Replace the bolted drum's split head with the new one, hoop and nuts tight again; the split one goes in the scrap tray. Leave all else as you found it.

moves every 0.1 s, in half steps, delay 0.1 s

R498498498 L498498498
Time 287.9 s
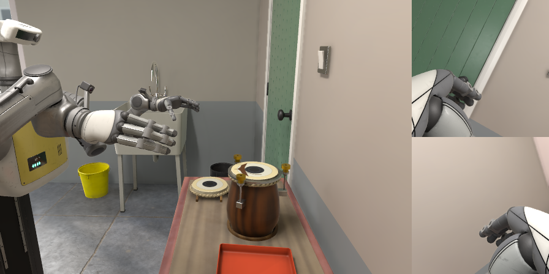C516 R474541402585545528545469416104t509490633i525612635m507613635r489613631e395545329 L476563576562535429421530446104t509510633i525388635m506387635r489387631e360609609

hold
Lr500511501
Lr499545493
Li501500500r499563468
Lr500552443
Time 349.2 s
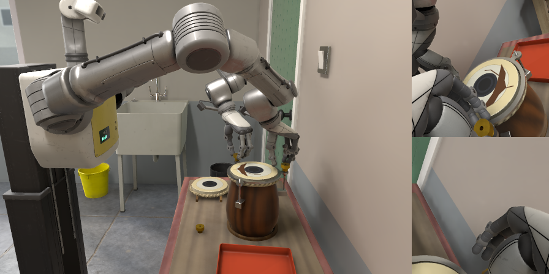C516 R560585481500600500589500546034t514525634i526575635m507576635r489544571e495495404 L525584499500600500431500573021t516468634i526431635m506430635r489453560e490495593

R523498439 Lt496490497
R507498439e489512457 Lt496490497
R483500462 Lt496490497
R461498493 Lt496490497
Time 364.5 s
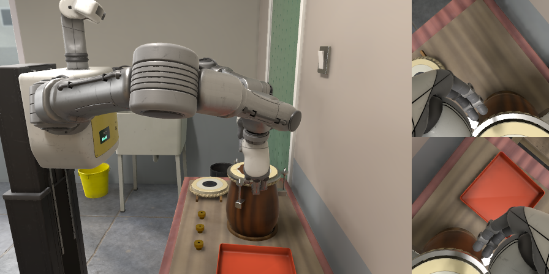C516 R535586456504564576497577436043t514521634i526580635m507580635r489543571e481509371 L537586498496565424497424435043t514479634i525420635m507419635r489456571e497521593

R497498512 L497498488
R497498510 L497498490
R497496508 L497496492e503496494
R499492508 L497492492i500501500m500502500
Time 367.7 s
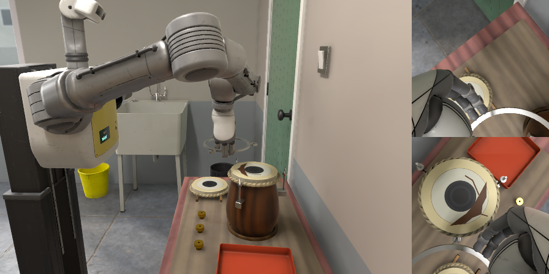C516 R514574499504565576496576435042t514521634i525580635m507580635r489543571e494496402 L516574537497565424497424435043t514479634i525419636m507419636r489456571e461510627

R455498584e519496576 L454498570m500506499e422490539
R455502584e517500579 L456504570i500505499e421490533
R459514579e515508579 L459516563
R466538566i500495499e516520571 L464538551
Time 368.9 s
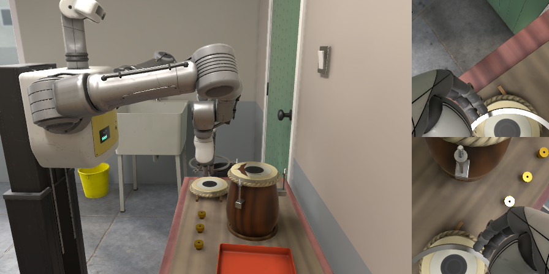C516 R501608524503565576497576435043t514521634i526580635m507581635r489543571e503514432 L503608562496565424497424435043t514479634i525420635m507420635r489456571e446518636

R498566504 L495568491i499504500
R496550504i500495500 L497550490
R496532504 L497532490
R496514504 L497514490m499505499
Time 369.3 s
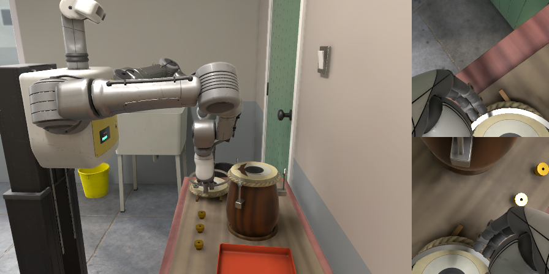C516 R501621524504565576497576435043t514521634i526580635m507581635r489543571e504522434 L503621562496565424497424435043t514479634i525420635m507420635r489456571e450524635

Li500504500
hold
Lm500505499
Ri499495499m501494499
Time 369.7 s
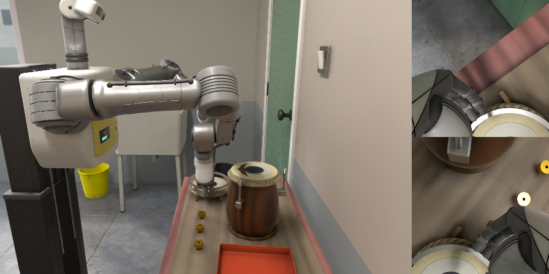C516 R501622524504565576497576435043t514521634i526580636m507580635r489543571e504522434 L503622562496565424497424435043t514479634i525420636m506420635r489456571e450525635

R499500506 L497500490
R498510504504500498500 L499510488498500496500
R498518502504500496500m500495500 L499518488497500494500m501505499
R498520504504500496500 L499518488i500505499
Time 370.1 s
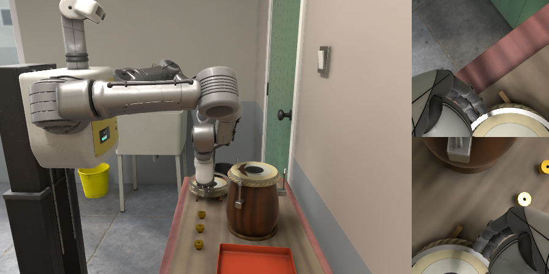C516 R501624524504565576497576435042t514521634i526580635m508580635r489543571e504523435 L503624562497565424496424435043t514479634i525419636m506420635r489456571e451526635

R498516504m499495500 L497516490
R498514504 L497516490
R498514504m499495499 L497514490
R498508500 L498508496
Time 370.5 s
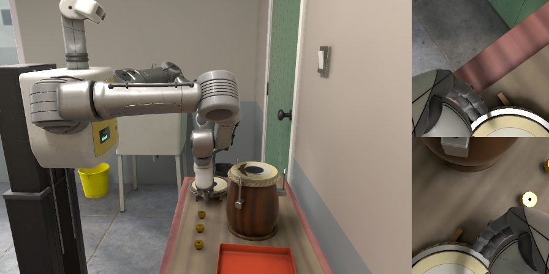C516 R501628524505565576498576435042t514521634i526580635m507579635r489543571e504526435 L503628562498565424495424435043t514479634i526420635m507420635r489456571e452528634

R498502496i499497500 L498502500i499503499
R499502490m500499500 L499500506
R498500484i500499500 L499498510m499501501
R498498480i500501500m500501500 L498498516i500498501m499500501
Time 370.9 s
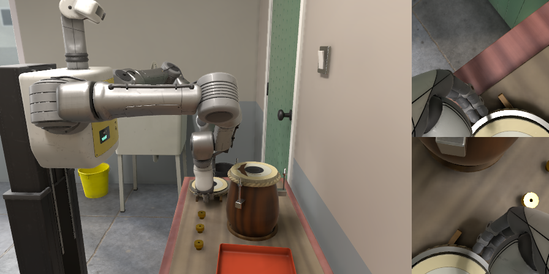C516 R501629522505564577498577436039t514522634i525576635m506576635r489543571e504526434 L503629563498564424495424436039t514479634i525423634m507424634r489456571e451528635

R498498480i501503501m500503501 L498498516i501497501m500497501
Ri501504501m500504501 Lm500496500
R497498494i501503500 Li500498500
hold
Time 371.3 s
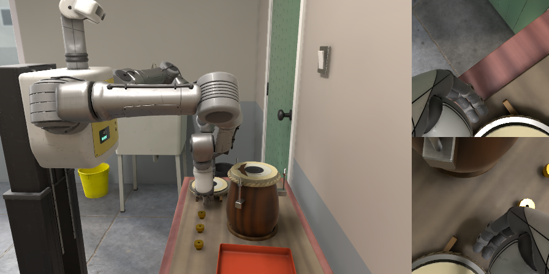C516 R501629519505564577498577436042t514522634i526580636m507580636r489543571e504526431 L503629566498564423495423436042t514479634i526421635m507421635r489456571e449528635

hold
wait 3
L498496496
hold
R498500496
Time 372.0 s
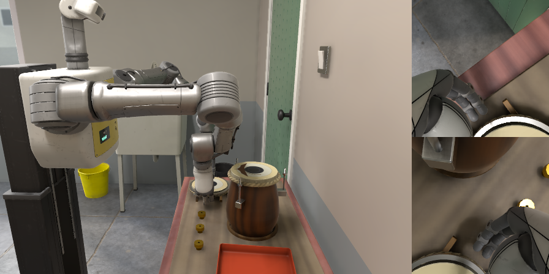C516 R501629519505564577498577436043t514522634i526581635m507580636r489543571e504525431 L503629566498564423495423436043t514479634i525420635m506420635r489456571e449528635

hold
R498498498
R498484498 L498486498
R498464498 L498468498
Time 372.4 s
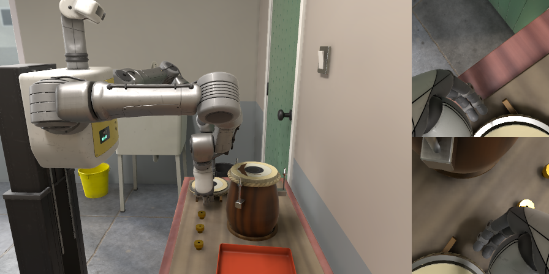C516 R501628519505564577498577436043t514522634i526581635m507580636r489543571e504525431 L503628566498564423495423436043t514479634i525420635m506420635r489456571e449527635

R498436498e497454492 L500450496502502498500
R498412498 L501440494502504498500t500499500
R498396498 L510444485505512493500t501496500i500504500m500504500
R498392498 L519456474507520487500t501495500
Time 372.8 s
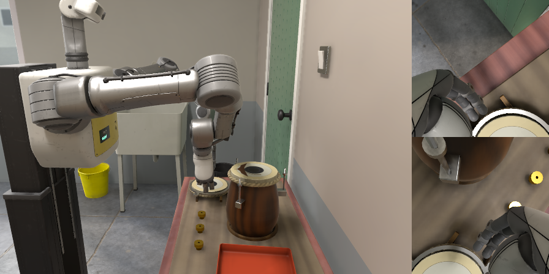C516 R501611519506564577498577436043t514522634i526581635m507580636r489543571e503512428 L504617564497566425490425435041t514478634i525420635m506421635r489456571e447522636

R500390500 L526466467508524483500i500504500m500504500
R500388500 L530470462510526481500i500501500m500501500
R500390496e481440472 L530472462512528480500t500502500e538494483
R501392488502500500500t500502500i500499500m500499500e478444464 L530472460512528479500t500501500
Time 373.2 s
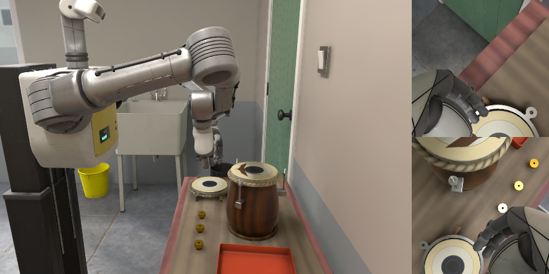C516 R501587519506564577498577436043t514522634i526581635m507580636r489543571e499498422 L510610557492572431468433434034t515474634i525424635m506424635r489456571e453520633

R512404464508500499500t500503500e478464434 L530472460510528479500t500495499i500503499m500503499
R525424439514498500500t501507499i499497500m500496499r500500499e476488400 L530472460510528481500t501489498i500505499m500505499r500500497
R536450415518498502500t500501500i500498500m500499500r500500501e473514376 L530472460512526480500t501486497i499506499m500506498
R543476400520500500500t500498500i500499500r500500501 L530472460512526480500t499504501i500499501m500498501r500500501
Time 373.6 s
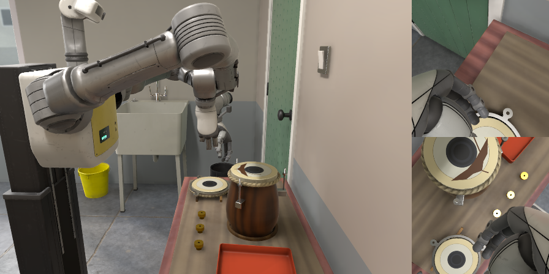C516 R506570507505558582499582442035t515526634i526578635m506578635r489543571e493493402 L517605550489579439445444438021t516465632i525428634m506429634r489456568e460519629

R542490396520500500500 L530472462512528479500
R542494396520500500500 L528472462510528479500
R542492398520500500500 L526472463510526481500
R542492398520500500500 L526472463510526481500
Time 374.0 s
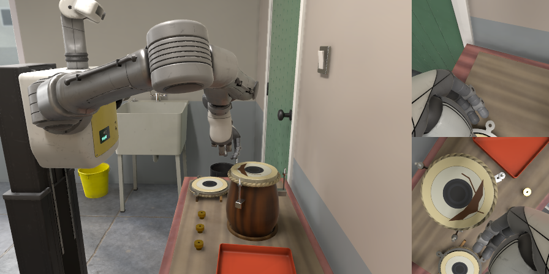C516 R516567485505545589499589455039t514523634i526578635m507578636r489543572e483503375 L524600542490585448425459448032t515474634i525426635m506425635r489456571e467518625

R542494396520500500500 L528474462510528479500
R544494396522500499500 L530474462512528479500
R544494398522500499500e442544436 L528472462512528479500
R545494400520500500500 L528472462510528481500
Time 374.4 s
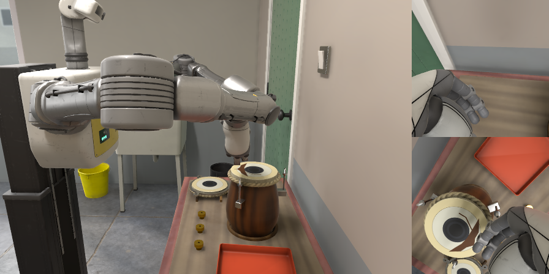C516 R526566463505530595499595470039t514523634i526578635m507578636r489543572e469514357 L531594534493590457411475463033t515474634i525426635m506425635r489456571e472517621

R542506409520500500500 L526476461510526481500
R537524419518500498500 L523480459508524481500
R526548451512500499500 L517484456506520485500e532494468
R511568487506500499500 L513490456507516487500
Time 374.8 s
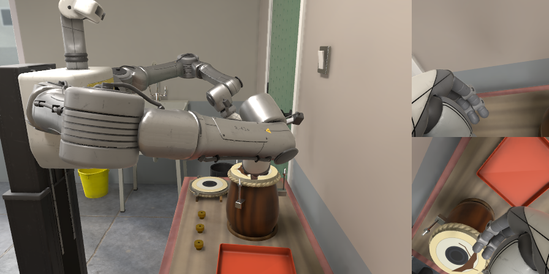C516 R534570446505519598499598482039t514523634i526578635m507578636r489543572e462524350 L536590525498593464403489479033t515474634i525426635m506425635r489456571e478516615

R501578510 L509496459505510491500
R500580516 L503500459501506494500
R498570516500502500500 L499504458
R497554512e516526512 L497506458
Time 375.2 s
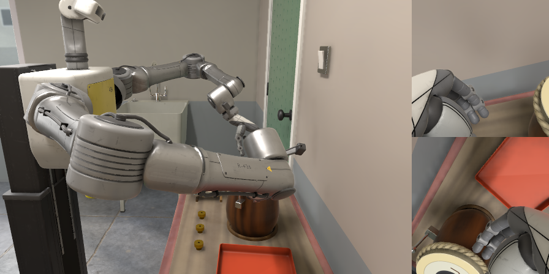C516 R535587449505517598499599483039t514523634i526578635m507578636r489543572e464534351 L538591516500594466401494484033t515474634i525426635m506425635r489456571e485517609

R497532506 L495508458
L495508458500500500500
L495508460
L496506464
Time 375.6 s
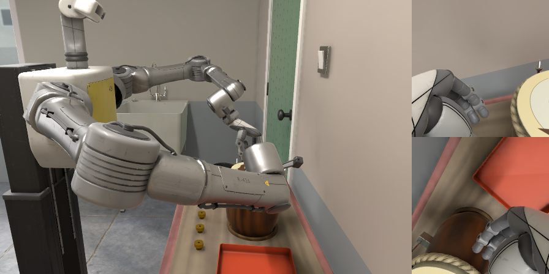C516 R534591449505517598499599483039t514523634i526578635m507578636r489543572e465535352 L538592507500594466401494484033t515474634i525426635m506425635r489456571e491520601

L495504476
hold
hold
hold
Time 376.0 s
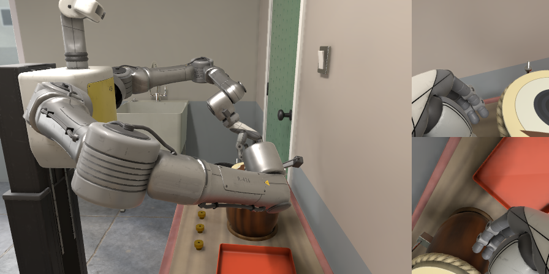C516 R534591449505517598499598483039t514523634i526578635m507578636r489543572e465535352 L537593504500594466401494484033t515474634i525426635m506425635r489456571e493520599

hold
hold
R498498504 L498500504
R498498504
hold
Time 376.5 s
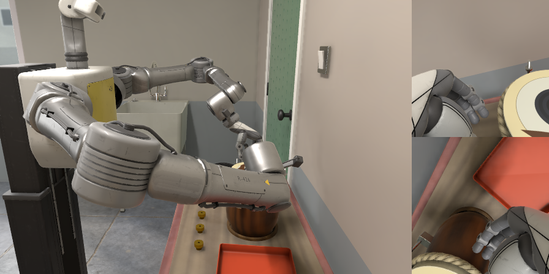C516 R534591450505517598499598483039t514523634i526578635m507578636r489543572e465535352 L537593504500594466401494484033t515474634i525426635m506425635r489456571e493521599

hold
R498498514 L497498492
R499498528 L496498486500502500500
R500498530 L498498484
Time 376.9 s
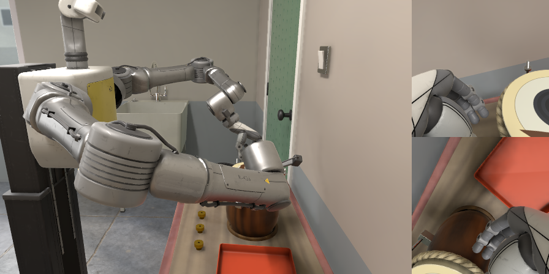C516 R535591453505517598499598483039t514523634i526578635m507578636r489543572e467535353 L537593503500594466401494485033t515474634i525426635m506425635r489456571e494521598

R501494524 L499498488
R498484514 L497498494
R497472506
R496464504
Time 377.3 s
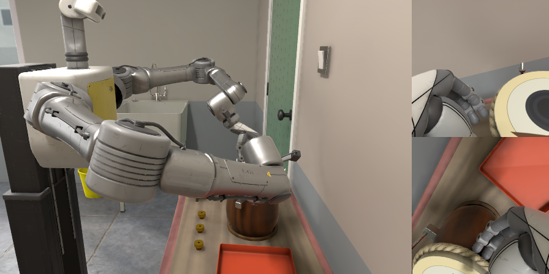C516 R535588456505517598499598483039t514523634i526578635m507579636r489543572e468533355 L537593501500594466401494485033t515474634i525426635m506425635r489456571e495521597

R499464506
R499464510
R499466512
R498472514 L498498500
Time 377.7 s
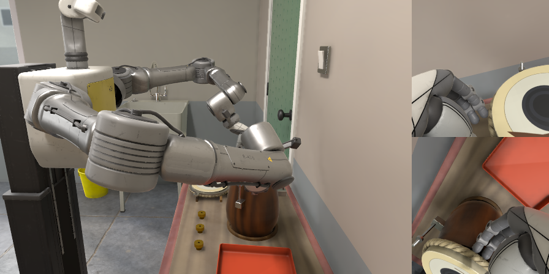C516 R535581458505517598499598483039t514523634i526578635m507579636r489543572e469530355 L537593501500594466401494485033t515474634i525426635m506425635r489456571e495521597

R498476514 L498498498
R498482518 Lt500499500
R499490522t500502500i500498500m500498500 L498498498
R499494526t501505500i500495500m500495500
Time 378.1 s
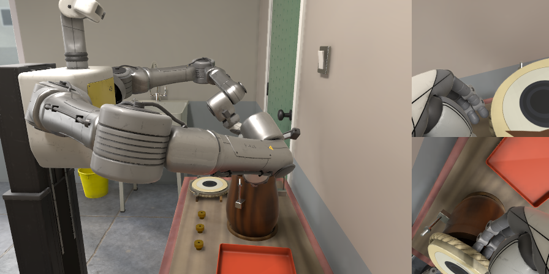C516 R535578461505517598499598483039t514523634i526578635m507578636r489543572e471528356 L537593500500594466401494485032t515474634i525426635m506425635r489456571e495521596

R499496524m500494500
R500496514t501504500i500495500m500494500
R499494506t501504500i500495500m500494500
R498494502i500495500m500494500
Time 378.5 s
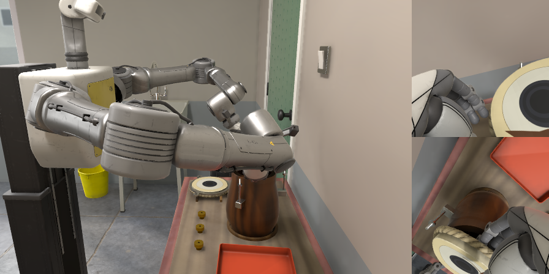C516 R535577465505517598499598483026t515529634i526572636m506571636r489543572e473528358 L537593500500594466401494485032t515474634i525426635m506425635r489456571e495521596

R496494502t501504500i500499500m500494500
R496494502t501504500m500494500
R498492502m500494500
R498490504t501504500m500495500
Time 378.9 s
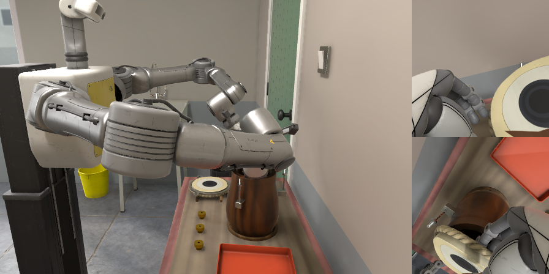C516 R535576465505517598499598483018t516533634i526571636m506564636r489543572e473527358 L537593500500594466401494485032t515473634i525425635m506425635r489456571e495521596

R499488506t501504500m500500499
R497486508t501504500 L498498504
R497480510t501504500m500501499 L499498512i501499500
R498472514t501504500e509484509 L498498520
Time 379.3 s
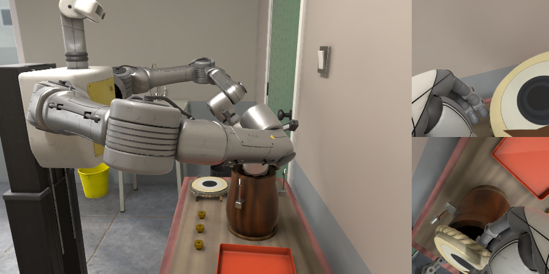C516 R535573467505517598499598483013t517538634i526571636m507564635r489543572e474526359 L537593501500594466401494485032t515473634i526425635m506425635r489456571e494521597

R498464518t499500500i500498500m500499500e512480513 L497498527
R499458522t500503499i499496499m500497499r500500498e512478513 L498498536i500501500
R498454520t500508497i499494498m500494497r500500497 L501498542i499501500
R500446514t501511496i499493498m500493497r500500497 L501498546
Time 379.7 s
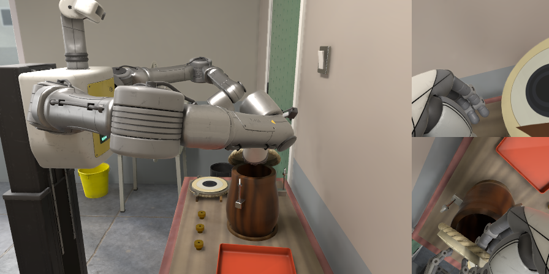C516 R536565471505517598499598483007t517542633i525568635m507562635r489544570e475520361 L538593509500594466401494485032t515473634i526425635m506425635r489456571e490520603

R499442510t500509497r500500497 L499498544
R498444500t500508497m499494497r500500497 L498498536
R497448494t500508497r500500497 L499500526
R497466494t500509497r500500497 L499500512
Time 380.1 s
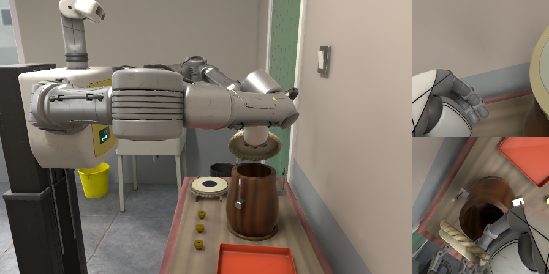C516 R536553471506518598499598482004t517543633i525566634m506562634r489544566e475515362 L538593517500594466401494485032t515473634i525425635m506425635r489456571e485519609

Rt500509497m500494498r500501497
Rt500509497r500501497
Rt500509497r500501497 L498498500
Rt500509497
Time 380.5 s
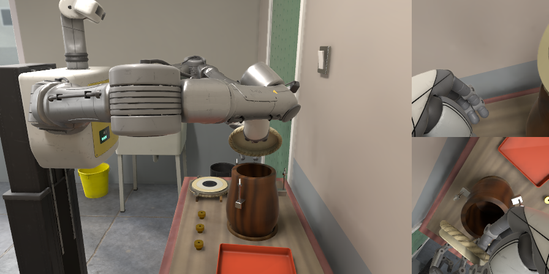C516 R536552471505517598499598483004t517543633i525565634m507561635r489545562e475514362 L538593517500594466401494485032t515473634i525425635m506425635r489456571e485519609

Rt500509497r500501498
Rt500509497
Rt500509497r499502499
Rt500509497
Rt500509497
R496498500t500510497
Rt500510497
R495496493500504500500t500509496 L493498507
